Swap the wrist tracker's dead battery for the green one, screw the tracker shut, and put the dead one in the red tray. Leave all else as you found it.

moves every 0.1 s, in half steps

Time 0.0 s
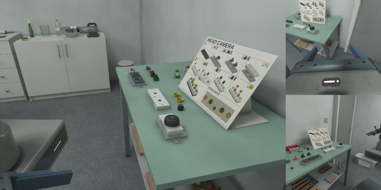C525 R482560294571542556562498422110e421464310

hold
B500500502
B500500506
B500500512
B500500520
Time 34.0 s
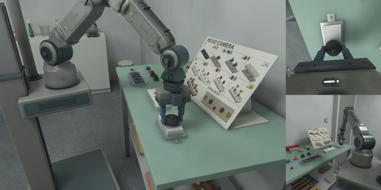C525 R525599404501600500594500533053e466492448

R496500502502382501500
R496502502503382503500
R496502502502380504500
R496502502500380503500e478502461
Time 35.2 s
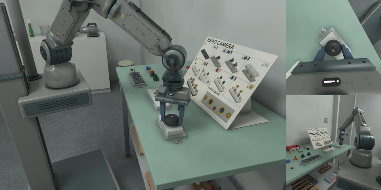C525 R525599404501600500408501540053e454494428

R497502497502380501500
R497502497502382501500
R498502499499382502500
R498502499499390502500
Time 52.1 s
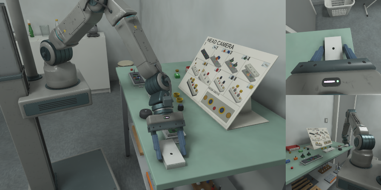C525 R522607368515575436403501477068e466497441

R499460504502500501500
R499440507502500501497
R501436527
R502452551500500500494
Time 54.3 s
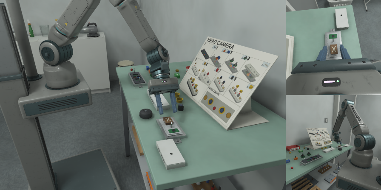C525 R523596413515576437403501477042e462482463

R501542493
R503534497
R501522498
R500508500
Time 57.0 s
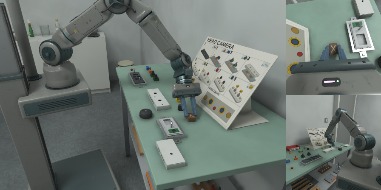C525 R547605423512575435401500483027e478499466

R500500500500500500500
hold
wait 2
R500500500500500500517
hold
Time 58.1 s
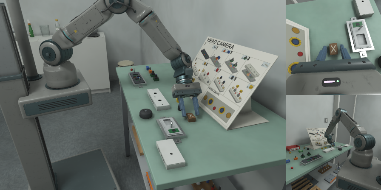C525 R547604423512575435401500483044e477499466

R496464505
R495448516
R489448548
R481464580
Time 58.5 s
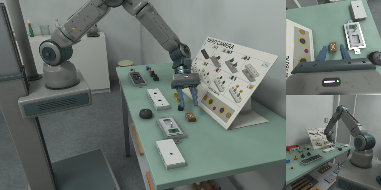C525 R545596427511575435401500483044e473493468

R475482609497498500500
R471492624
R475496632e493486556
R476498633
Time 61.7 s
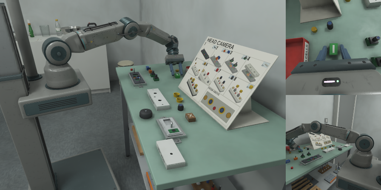C525 R550606545512573433402500482044e479534531

hold
R500500500
R500498500501500498460
R500500500500500500460
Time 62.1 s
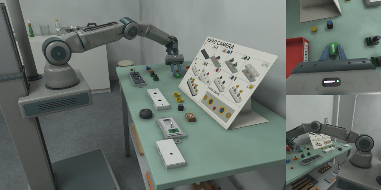C525 R550606545512573433402500482027e479534531

R500498500500500500473
hold
hold
R500500500
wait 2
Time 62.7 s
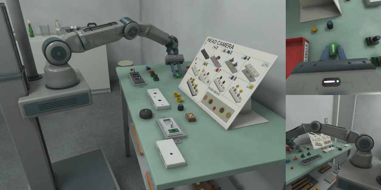C525 R550606545512573433402500482027e479534531

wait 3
R500486500
R500470500
R500448500
R497434495
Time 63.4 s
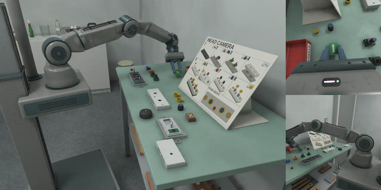C525 R550602545512573433402500482027e479531531

R485434480498500499500e493428471
R469446459500500497500e489404457
R452466430498500496500e480386442
R439480407497500495500
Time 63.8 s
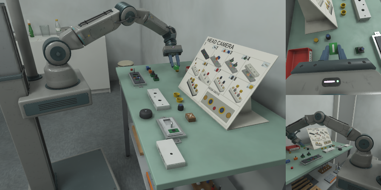C525 R545590537514572432402502482027e476513523

R438490393497498495500
R443494386497500495500
R450496381498500496500
R457496379498500496500
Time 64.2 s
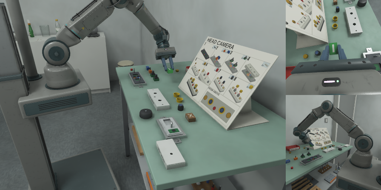C525 R534588514518570431402506481027e469493511

R463496377498500496500
R469496377497500495500
R472498376497500495500
R476498374498498496500e477464445
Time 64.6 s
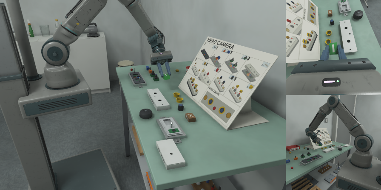C525 R527588489521568430402510480027e463483500

R479498374498498496500e480470445
R483498375498500496500
R486498375498500496500
R489498375498500496500
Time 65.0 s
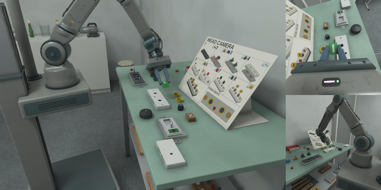C525 R524587463524567429403512479027e459478490

R490498373498500496500
R493500376498498496500
R496502375498498496500
R497504381498500496500
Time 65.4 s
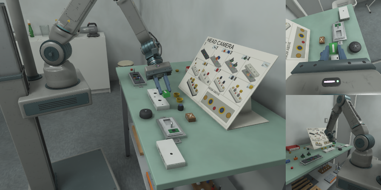C525 R523587437526565429404515478027e458476481

R498512395498500496500
R500520412e516516459
R501528429498500496500
R504532441
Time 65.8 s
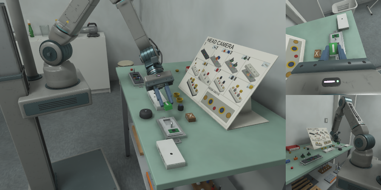C525 R522590420527564428404517478027e461479473

R504528460
R502518473
R500508487
hold
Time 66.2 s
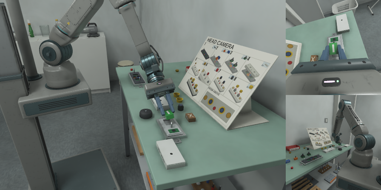C525 R523595412528563428404518478027e465483470

hold
R500500500500498500500
hold
hold
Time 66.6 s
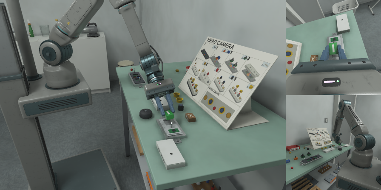C525 R523596412529563428404518478027e465483470

hold
R500508503498500499500
R500518503
R500524503497502500500
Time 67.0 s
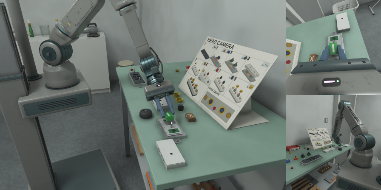C525 R523598412529563428404518478027e466484470

R500520503
R499516504
R497510503
R495504503
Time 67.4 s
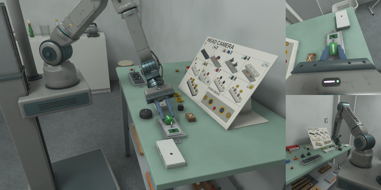C525 R523601412528562427404518478027e468487470

R493502505502500501500
R496502505505498507500
R499504502507498514500
R499506502511498522500
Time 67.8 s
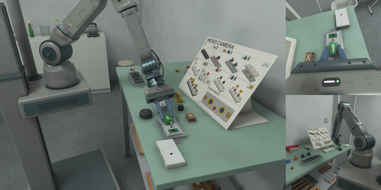C525 R523601413526565429404514478027e468486470

R500506500511500524500
R500508500511498522500
R500510500509498515500
R500510500504498508500
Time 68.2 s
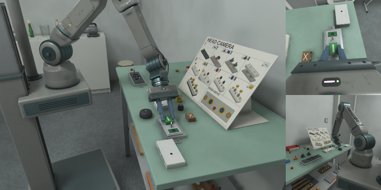C525 R523603413516573434403501478027e468486467

R501506498
hold
hold
R500502500
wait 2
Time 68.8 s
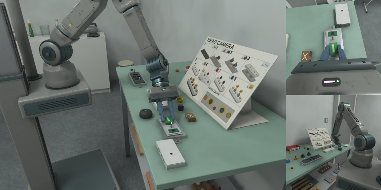C525 R523603413516573434403501477027e468487467

R500502500500500500515
hold
hold
hold
R500498500
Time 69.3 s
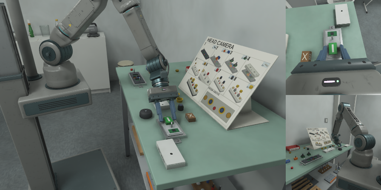C525 R523603412516573433403501477042e468487467

R500488500
R501472496
R500456490
R498456470
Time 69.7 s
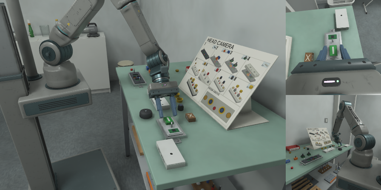C525 R523597411516573434403501477042e465484467

R496466448502500501500
R495480424
R495490408503500500500
R494500400503500500511
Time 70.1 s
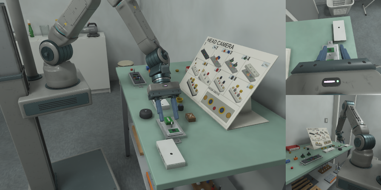C525 R522594395516574435403501477042e462483460

R494506397
R493512401502500501516e500526440
R494514410e498528439
R494514425503500500506e499524450
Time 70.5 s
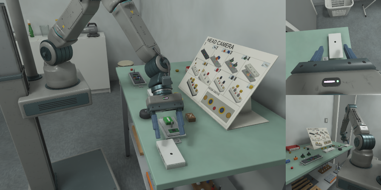C525 R521596378515575436403500478068e462488449

R498510449e500518469
R498504470
hold
R500500497
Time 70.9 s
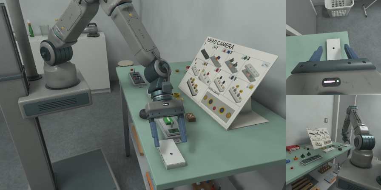C525 R521597370515576436403500477074e462490444

hold
hold
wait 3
R502512494500500500496
R503524487500502500494
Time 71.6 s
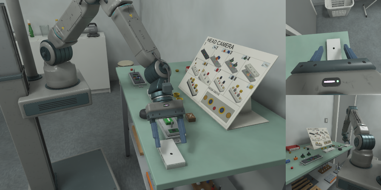C525 R521599369515575436403500477068e462491444

R503540487
R503546490
R503540497
R500526497
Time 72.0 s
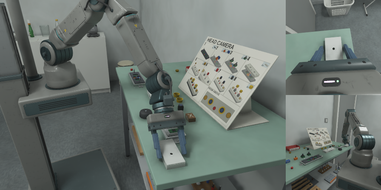C525 R522607368515576436402500478068e467497442

R500510500
hold
hold
R500500500500500500460
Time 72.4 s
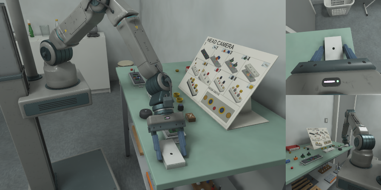C525 R522608368515575436402500478068e468498442

R500500500500500500460
R500500500500500500460
R500500500500500500490
R500500500500500500490
R500500500500500500490
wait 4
R500488503
R499472507
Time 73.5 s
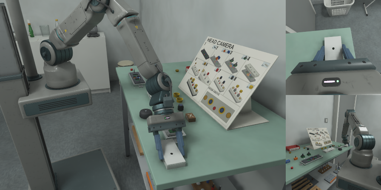C525 R522607368515575436402500478056e467497443

R501450514
R502440523
R504444542498500499500
R506458562
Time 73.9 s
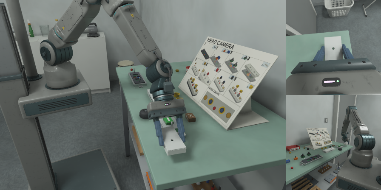C525 R522596372515575436402501478056e463490446

R511476584497500500500
R511490597496500499500e504478552
R512500603
R511504597496500499500
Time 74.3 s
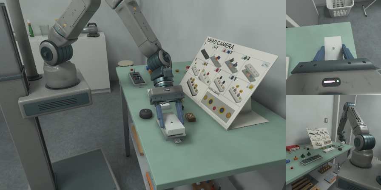C525 R524593389516574434403501478056e463484457

R510516573
R506524546498500499500
R501528521
R501522508
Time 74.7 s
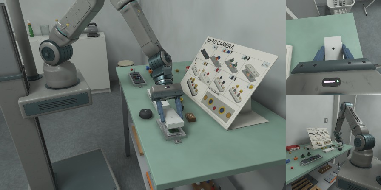C525 R525597402516572433403501478056e466486463

hold
R501504498
hold
hold
hold
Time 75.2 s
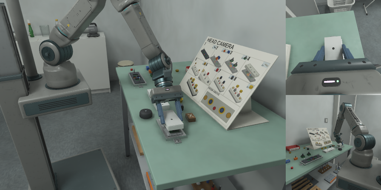C525 R526599403516573433403501478056e467487463

R499508502
R499518502499500502500
R500518503499498502500
R500512503500494500500
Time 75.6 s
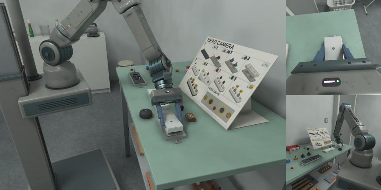C525 R526602403516572433403501477056e468488463

R499506502
R499506502
R499504502500502500500
R499504502500506500500
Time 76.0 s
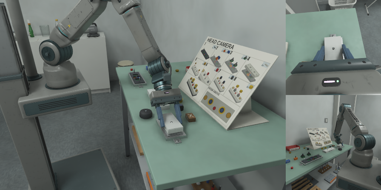C525 R525602403518573433403501475056e468488463

R499504502500508500500
R499504502500508500500
R500504500499502502500
R501502498500496500500
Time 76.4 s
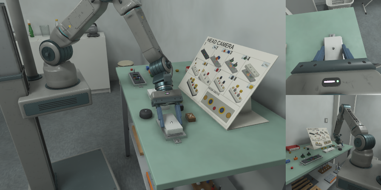C525 R525603403515573433402501479056e469489463

R501502498503496500500
R501504498504498501500
R501504498504500501500
R501506498504500501500
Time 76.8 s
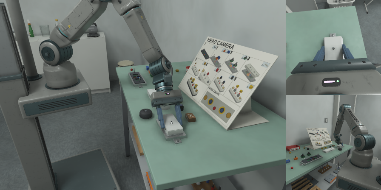C525 R526604403515574435403500477056e469489462

hold
hold
R500502500
hold
R500502500500500500512
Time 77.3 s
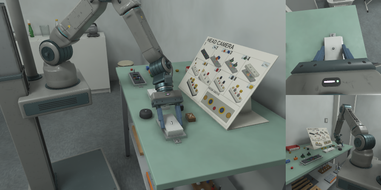C525 R526604403515575436403500477056e469489461

hold
hold
hold
R499498502
R500488500
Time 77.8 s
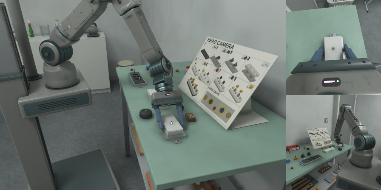C525 R526604403515575436403500477068e469489461

R499474502503500500500
R494458508506498502500
R486450517512494504500
R470460537525488510500
